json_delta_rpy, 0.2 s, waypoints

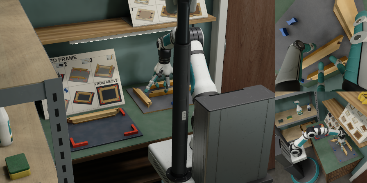R 702 -92 58, 5 1 -100, 100 -3 5, 54, tips 0 -36 146, 113 -36 129, 21 28 147, -20 28 146, -112 -36 130. Base. Camera -1056 694 976, 84 -31 -44, -35 -94 -2

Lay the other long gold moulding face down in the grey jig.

{"arm": {"position": {"x": 7.2, "y": -36.5, "z": 0.0}, "rotation": {"roll": -0.5, "pitch": -0.4, "yaw": -0.5}, "thumb": {"thumb_x": 0.0, "thumb_y": 0.2, "thumb_z": 0.0}, "index": {"index_x": -0.8, "index_y": 0.4, "index_z": 0.7}, "middle": {"middle_x": 0.0, "middle_y": -0.3, "middle_z": -0.9}, "ring": {"ring_x": 0.0, "ring_y": 0.1, "ring_z": -0.1}, "little": {"little_x": -2.0, "little_y": -0.7, "little_z": -2.1}}, "base": {"forward": -0.1, "left": 0.1, "turn_left": 0.0}}
